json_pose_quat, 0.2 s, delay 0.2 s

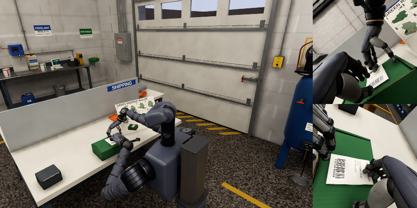R 701 -103 896, -10 6 -99, 49 87 0, 66, tips 15 7 124, 21 87 125, 4 88 125, -13 87 121, -28 89 109. L 599 -47 918, 66 -11 -74, -73 13 -67, 17, tips 15 -31 125, 21 -62 126, 3 -63 125, -12 -63 121, -28 -65 109. Base. Camera -480 651 1739, 63 -68 -38, -74 -67 -2
{"right": {"position": [0.701, -0.103, 0.896], "rotation": [0.054, -0.253, -0.966, -0.016], "gripper": 0.066, "thumb": [0.015, 0.007, 0.124], "index": [0.021, 0.087, 0.125], "middle": [0.004, 0.088, 0.125], "ring": [-0.013, 0.087, 0.121], "little": [-0.028, 0.089, 0.109]}, "left": {"position": [0.599, -0.047, 0.918], "rotation": [0.235, -0.602, 0.712, -0.273], "gripper": 0.017, "thumb": [0.015, -0.031, 0.125], "index": [0.021, -0.062, 0.126], "middle": [0.003, -0.063, 0.125], "ring": [-0.012, -0.063, 0.121], "little": [-0.028, -0.065, 0.109]}, "base": [0.000, 0.000, 0.000]}

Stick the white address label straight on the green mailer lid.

{"right": {"position": [0.684, -0.097, 0.892], "rotation": [0.065, -0.271, -0.960, 0.004], "gripper": 0.061, "middle": [0.003, 0.080, 0.125], "ring": [-0.012, 0.087, 0.121], "little": [-0.028, 0.089, 0.110]}, "left": {"position": [0.585, -0.012, 0.927], "rotation": [0.212, -0.594, 0.726, -0.274], "thumb": [0.015, -0.030, 0.125], "index": [0.021, -0.063, 0.126], "middle": [0.004, -0.062, 0.125], "ring": [-0.012, -0.063, 0.122]}}
